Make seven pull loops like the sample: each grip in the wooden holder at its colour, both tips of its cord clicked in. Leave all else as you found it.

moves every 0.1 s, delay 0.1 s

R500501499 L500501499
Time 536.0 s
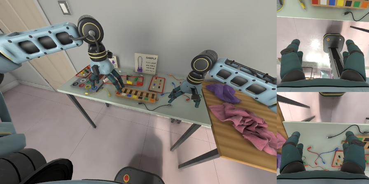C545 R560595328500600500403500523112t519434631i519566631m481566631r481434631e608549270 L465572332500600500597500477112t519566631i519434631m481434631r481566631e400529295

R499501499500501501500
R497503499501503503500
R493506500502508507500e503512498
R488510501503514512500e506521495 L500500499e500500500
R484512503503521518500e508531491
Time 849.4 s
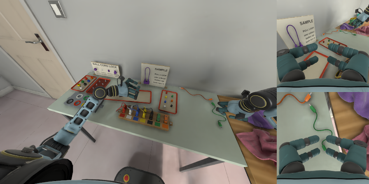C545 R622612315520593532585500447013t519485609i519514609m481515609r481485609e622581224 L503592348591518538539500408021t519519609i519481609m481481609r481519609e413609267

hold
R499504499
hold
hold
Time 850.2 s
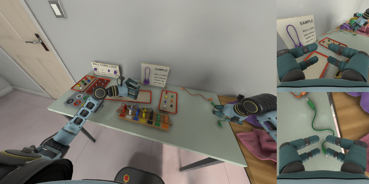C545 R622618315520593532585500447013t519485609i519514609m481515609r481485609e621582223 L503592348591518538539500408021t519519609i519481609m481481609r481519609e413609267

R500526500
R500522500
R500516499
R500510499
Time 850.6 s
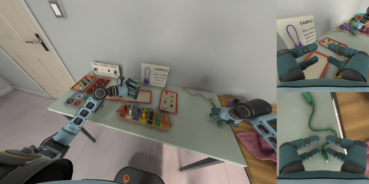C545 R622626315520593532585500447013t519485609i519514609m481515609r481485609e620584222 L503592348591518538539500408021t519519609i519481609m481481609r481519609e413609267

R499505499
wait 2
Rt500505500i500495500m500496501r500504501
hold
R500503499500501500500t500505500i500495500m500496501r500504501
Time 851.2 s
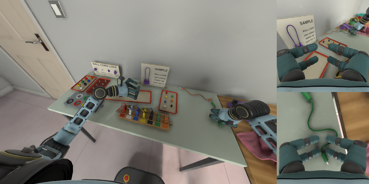C545 R620628318520593532584500446012t519486609i519514609m481514608r481486608e617586225 L501593353591518537538500407021t519519609i519481609m481481609r481519609e411611273

Rt500505500i500495500m500496501r500504501
Rt500505500i500495500m500496501r500504501
Rt500505500i500495500m500496501r500504501
R500500500t500505500i500495500m500496501r500504501
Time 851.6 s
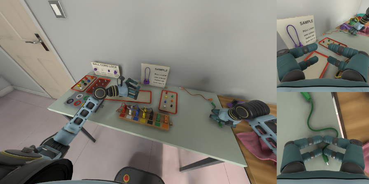C545 R620628318520593531584500445000t519493609i519508609m481508608r481492608e617586225 L501593353591518537538500407021t519519609i519481609m481481609r481519609e411611273

R500496500t500505500i500495500m500495501r500505501
R500490500t500506499i500494499m500495500r500505500
R500485500i500493498m500494499r500506499
R499483499t500504497i500495496m500496497r500504497
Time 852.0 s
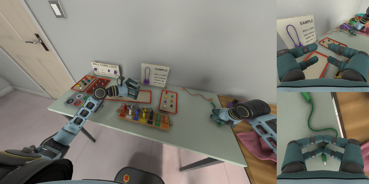C545 R622626315520593532584500446000t519495611i519507612m481507611r481493611e620585222 L503592348591518538539500408021t519519609i519481609m481481609r481519609e413609267

R499485499t500508493i500488490m500489491r500511491
R500489499t500513488i500481482m500483483r500517483
R500494499t500515484i500478476m500479477r500521477
Rt500515485i500478477m500480479r500521478
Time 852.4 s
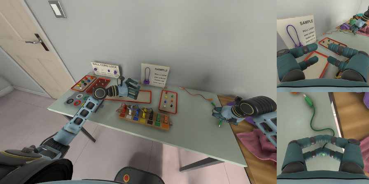C545 R622621315520593532584500446000t519496611i519506612m481506611r481494611e621583223 L503592348591518538539500408021t519519609i519481609m481481609r481519609e413609267

Rt500514486
Rt500514487
Rr500520479
hold
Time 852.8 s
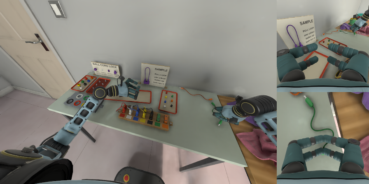C545 R622620315520593532584500446000t519497609i519506611m481505610r481494610e621583223 L503592348591518538539500408021t519519609i519481609m481481609r481519609e413609267

hold
hold
hold
hold
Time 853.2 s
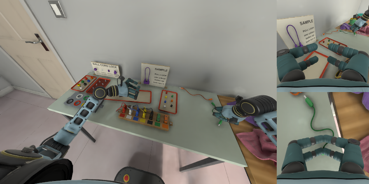C545 R622620315520593532584500446000t519497609i519506611m481505610r481494610e621583223 L503592348591518538539500408021t519519609i519481609m481481609r481519609e413609267

hold
hold
hold
R499488500500496501500
R499475502501492502500e505489501
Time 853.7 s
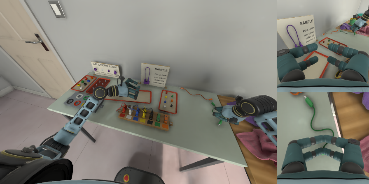C545 R622620315520593532584500446000t519497609i519506611m481505610r481494610e621583223 L503592348591518538539500408021t519519609i519481609m481481609r481519609e413609267

R500461508502487503500
R502455516503484504500
R505453527504482504500
R508454536505481504500
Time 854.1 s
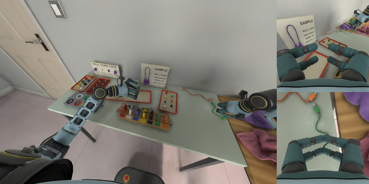C545 R622610317513593535590503457000t519497609i519506611m481505610r481494610e622580225 L503592348591518538539500408021t519519609i519481609m481481609r481519609e413609267

R509456541506481504500
R509457543506481503500
R509457544507481503500
R509457543508481502500
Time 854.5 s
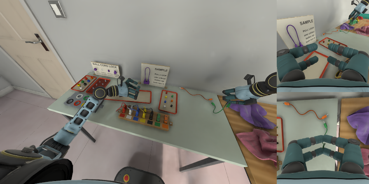C545 R625595330500591541597510478000t519497609i519506611m481505610r481494610e620578238 L503592348591518538539500408021t519519609i519481609m481481609r481519609e413609267

R509456540509481502500
R508455535509482502500
R505455525508484501500
R502457515508486501500
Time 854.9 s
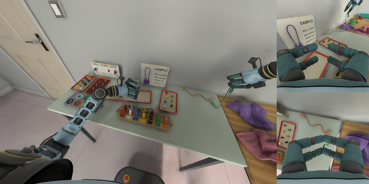C545 R628580343487587547599514500000t519497609i519506611m481505610r481494610e615569253 L503592347591518538539500408021t519519609i519481609m481481609r481519609e413609267

R500459506508488500500
R498460501507489500500
R495462499506491500500
R491463499505492500500
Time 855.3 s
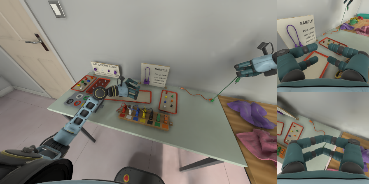C545 R628566347479583552598514517000t519497609i519506611m481505610r481494610e613560259 L503592347591518538539500408021t519519609i519481609m481481609r481519609e413609267

R485466498505494500500
R480469498504494500500
R473473498504494501500
R466477499504494501500
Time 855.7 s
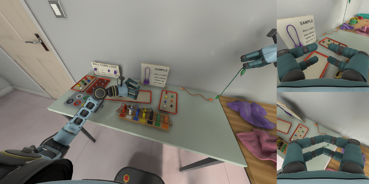C545 R624555347474580554596513525000t519497609i519506611m481505610r481494610e612555261 L503592347591518538539500408021t519519609i519481609m481481609r481519609e413609267

R459482498504494501500
R453485498504494500500e497509502
R448489498504494500500e497512501
R443493498504494501500
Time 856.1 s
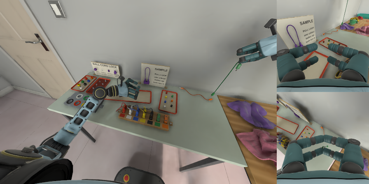C545 R612547347471577556594512532000t519497609i519506611m481505610r481494610e611556262 L503592347591518538539500408021t519519609i519481609m481481609r481519609e413609267

R440497498504494501500
R438499497505494501500
R438499497505494501500
R438500497505493501500
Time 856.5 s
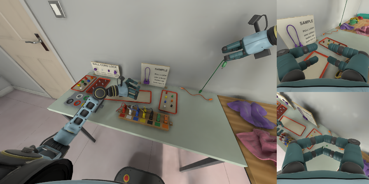C545 R595545347467575558592511538000t519497609i519506611m481505610r481494610e609561263 L503592347591518538539500408021t519519609i519481609m481481609r481519609e413609267

R439500498504493501500
R438500498504494500500
R439500497505494500500
R439500497505494500500 L501501499
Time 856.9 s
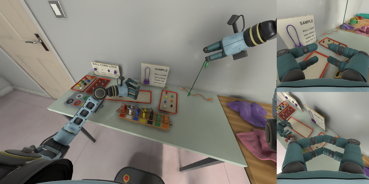C545 R571546351464571560589509544000t519497609i519506611m481505610r481494610e602566270 L501593352591518537538500407021t519519609i519481609m481481609r481519609e411611273

R439500497505494501500 L505502496500503499500
R439500497505494501500 L511504493501507497500
R442500497505495501500 L519506489502511494500
R446500497505495500500 L526508486503514492500
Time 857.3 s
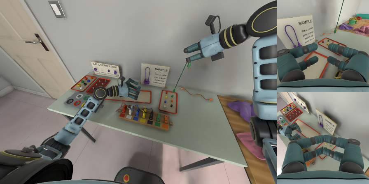C545 R551546350460568561587506550000t519497609i519506611m481505610r481494610e596569275 L503594352592517534535500406021t519519609i519481609m481481609r481519609e412611274

R453499497505495500500 L533508486503515491500
R459499497505494500500 L536507488502513491500
R466500497506494500500 L535505493502509494500
R472500498505495501500 L532503497501505496500
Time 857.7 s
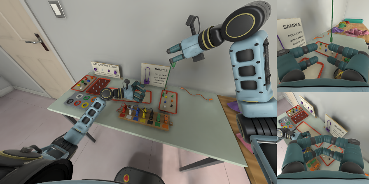C545 R534546350457565563584503555000t519497609i519506611m481505610r481494610e590569279 L512596347598507520520500402021t519519609i519481609m481481609r481519609e419614275

R479500498504497501500e495502502 L528501501
R485500499 L526501502
R491500498501499500500 L521500503
L517500502
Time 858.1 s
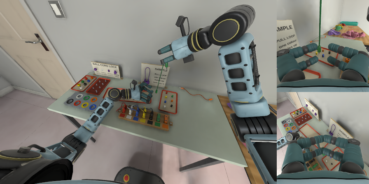C545 R526546350454562564581500558000t519497609i519506611m481505610r481494610e587570280 L522596347599503515515500401021t519519609i519481609m481481609r481519609e427615278

hold
hold
hold
hold
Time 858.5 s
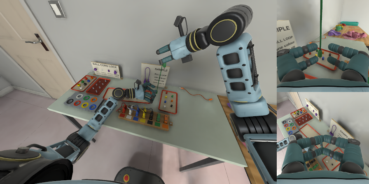C545 R525545350454562564581500559000t519497609i519506611m481505610r481494610e587570280 L527596348599503516516500401021t519519609i519481609m481481609r481519609e429615279

hold
hold
hold
hold
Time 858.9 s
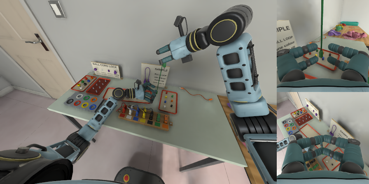C545 R525545350454562564581500559000t519497609i519506611m481505610r481494610e587570280 L527596348599503516516500401021t519519609i519481609m481481609r481519609e429615279

hold
hold
hold
hold
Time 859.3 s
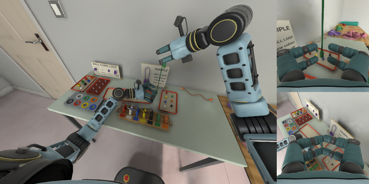C545 R525545350454562564581500559000t519497609i519506611m481505610r481494610e587570280 L527596348599503516516500401021t519519609i519481609m481481609r481519609e429615279

hold
hold
L504497500
L507494501
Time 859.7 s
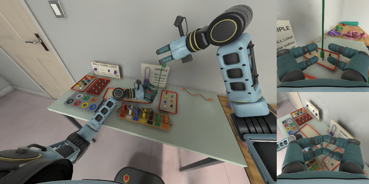C545 R525545350454562564581500559000t519497609i519506611m481505610r481494610e587570280 L527596348599503516516500401021t519519609i519481609m481481609r481519609e429615279

L510490502
L511489503
L510490502
L508492502
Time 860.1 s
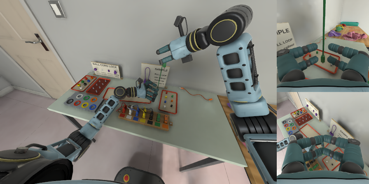C545 R525545350454562564581500559000t519497609i519506611m481505610r481494610e587570280 L529594348599503516516500401021t519519609i519481609m481481609r481519609e431614281

hold
hold
L501500499
hold
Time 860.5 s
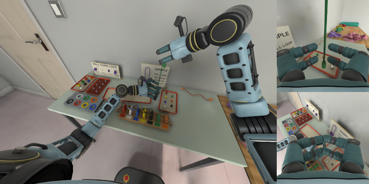C545 R525545350454562564581500559000t519497609i519506611m481505610r481494610e587570280 L531591349599503516516500401021t519519609i519481609m481481609r481519609e432613283

hold
hold
hold
hold
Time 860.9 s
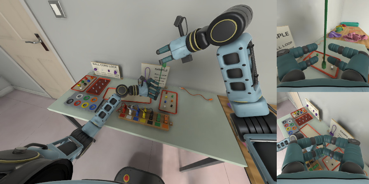C545 R525545350454562564581500559000t519497609i519506611m481505610r481494610e587570280 L532591349599503516516500401021t519519609i519481609m481481609r481519609e433613283

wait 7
Lt500495500i500505500m500505500r500495500
hold
Lt500495500m500505500r500495500
Lt500495500i500505500m500505500r500495500
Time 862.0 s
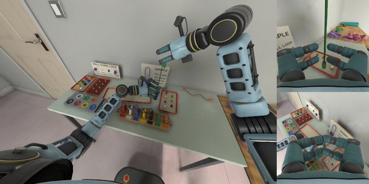C545 R525545350454562564581500559000t519497609i519506611m481505610r481494610e587570280 L532591349599503516516500401015t519515609i519484609m481484609r481516609e433613283

Lt500495500i500505500m500505500r500495500
Lt500495500m500505500r500495500
Lt500495500i500505500m500505500r500495500
Lt500495500i500505500m500505500r500495500
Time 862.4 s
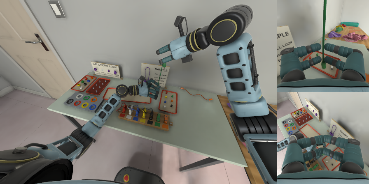C545 R525545350454562564581500559000t519497609i519506611m481505610r481494610e587570280 L532591349599503516516500401004t519509609i519489609m481490609r481510609e433613283

Lt500495500m500505500r500495500
Lt500498500i500501500m500506500r500494500
Lt500494495i500509494m500509493r500491493
Lt500489490i500516486m500516485r500484485
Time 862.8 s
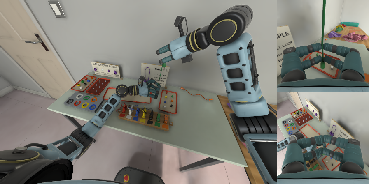C545 R525545350454562564581500559000t519497609i519506611m481505610r481494610e587570280 L532591349599503516516500401000t519506611i519491610m481492611r481508611e433613283

R501502499 Lt500488490i500518485m500518483r500482483
R506508495502499501500 L498500498500501501500t500492494i500512491m500513489r500487489
R513517491503499503500 L497500497500501502500t500494495i500510493m500511491r500489491
R522529485505498505500 L496500494500502504500
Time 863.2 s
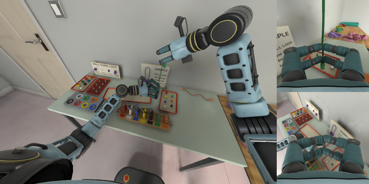C545 R526546350453561564581500559000t519497609i519506611m481505610r481494610e587570280 L532591349599504515515500401000t519505609i519493609m481493610r481507610e433613283

R529538480507497506500 L496500492500502505500
R532545477508496507500 L497500490499502506500
R531547476509496507500 L499500489499503506500
R528548477509497508500 L502500488499503506500
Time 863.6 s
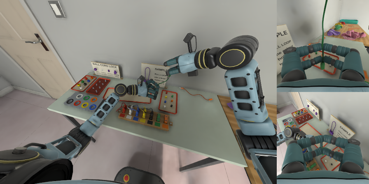C545 R534556344448553567579501561000t519497609i519506611m481505610r481494610e596584268 L530591347599508513513500401000t519505609i519492609m481492610r481508610e430612284

R526548478509497508500 L504500487500503506500
R523549479509497508500 L507500487500503506500
R521548480509497507500 L510500486500503506500
R517548481510497507500 L513500485499504506500
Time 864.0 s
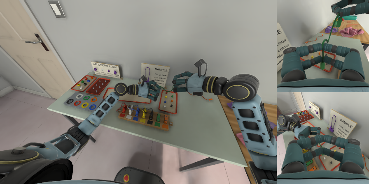C545 R543568333441542568576501565000t519497609i519506611m481505610r481494610e605597243 L533590339598515512512500401000t519505609i519492609m481492610r481508610e431610279

R515547482509498507500 L515500485499503506500
R511541484508498506500 L515500486499503505500
R508533488506499505500 L512500488499502504500
R504521493 L508500492
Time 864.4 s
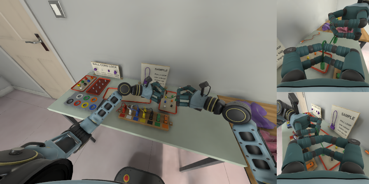C545 R549585327435528570573500568000t519497609i519506611m481505610r481494610e604605223 L538590334597522508508500400000t519505609i519492609m481492610r481508610e433608282

hold
hold
hold
hold
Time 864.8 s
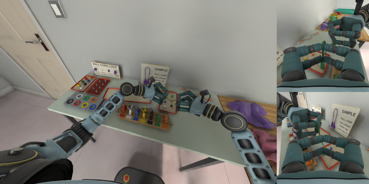C545 R550590326434524571573500568000t519497609i519506611m481505610r481494610e602607218 L540590332597524507507500400000t519505609i519492609m481492610r481508610e434608283

hold
hold
R499501498
hold
hold
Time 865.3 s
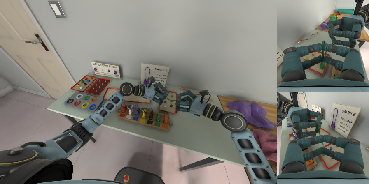C545 R550590325434524571573500568000t519497609i519506611m481505610r481494610e602607218 L540590332597524507507500400000t519505609i519492609m481492610r481508610e434608283

R499500499
hold
hold
hold
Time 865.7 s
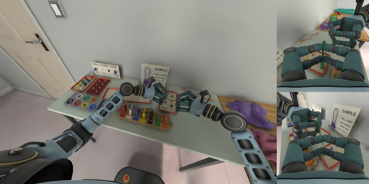C545 R550590325434525571573500568000t519497609i519506611m481505610r481494610e602607218 L540590332597524507507500400000t519505609i519492609m481492610r481508610e434608283

hold
hold
B499500500
B491500500
B477500500
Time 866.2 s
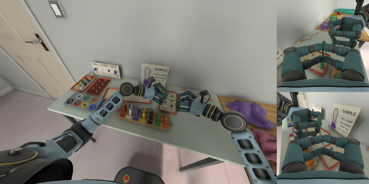C545 R550590325434525571573500568000t519497609i519506611m481505610r481494610e602607218 L540590332597524507507500400000t519505609i519492609m481492610r481508610e434608283

B465500500
L499498495501500500500 B462500500
B470500500
hold
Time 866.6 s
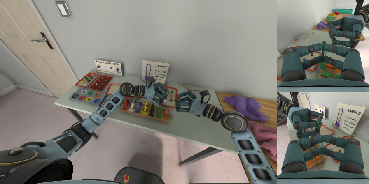C545 R551589330433524570572500569000t519497609i519506611m481505610r481494610e605606225 L541589337597524508508500400000t519505609i519492609m481492610r481508610e436608289

hold
hold
hold
hold
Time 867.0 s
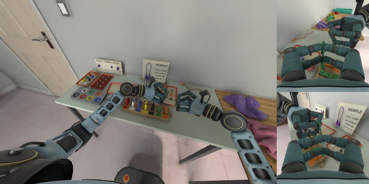C545 R550590328434525571573500568000t519497609i519506611m481505610r481494610e602606220 L539590335597524507507500400000t519505609i519492609m481492610r481508610e433608285

R499500498 L499500498
hold
hold
hold
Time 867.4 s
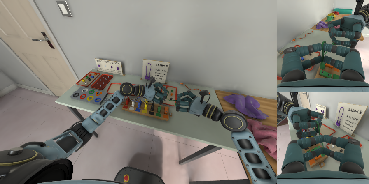C545 R550590328434525571573500568000t519497609i519506611m481505610r481494610e602606221 L539590335597524507507500400000t519505609i519492609m481492610r481508610e433608286

hold
R500502499 L500502499
R500507499 L500509499
R500513499 L500518499500499500500
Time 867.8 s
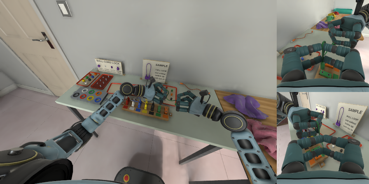C545 R550590328434525571573500568000t519497609i519506611m481505610r481494610e602606221 L539590335597524507507500400000t519505609i519492609m481492610r481508610e433608286

R500519499 L499527499
R500522500 L499531499
R500521500 L499529499
R500517499 L500523499
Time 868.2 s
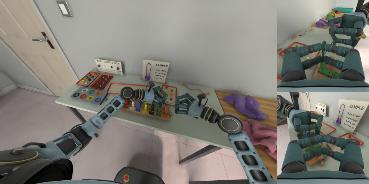C545 R550596329433524571573500569000t519497609i519506611m481505610r481494610e601607219 L539598335597524508508500400000t519505609i519492609m481492610r481508610e433610283

R500511499 L500515499
hold
hold
hold
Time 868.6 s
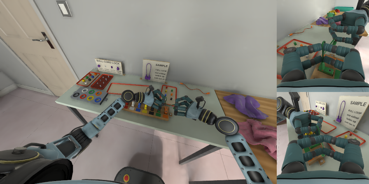C545 R550599329434524571573500569000t519497609i519506611m481505610r481494610e600608218 L539603335597524508508500400000t519505609i519492609m481492610r481508610e433611281

hold
hold
hold
R500500500
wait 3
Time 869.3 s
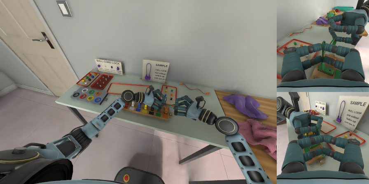C545 R550599329434525571573500569000t519497609i519506611m481505610r481494610e600608218 L539603335597524508508500400000t519505609i519492609m481492610r481508610e433611281

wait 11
L502502500
L505503500
L507504501
L507504501
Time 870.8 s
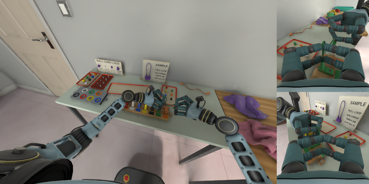C545 R550599329434525571573500569000t519497609i519506611m481505610r481494610e600608218 L540603335597524508508500400000t519505609i519492609m481492610r481508610e433611281

L506504500
L504505499
L502506499
L501506500
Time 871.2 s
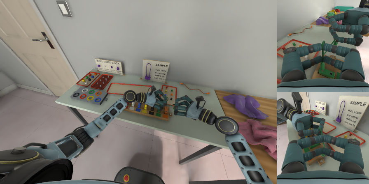C545 R550599329434525571573500569000t519497609i519506611m481505610r481494610e600608218 L542604336597524508508500400000t519505609i519492609m481492610r481508610e435611281

L501506500
L501505500
L501505499
L499504499
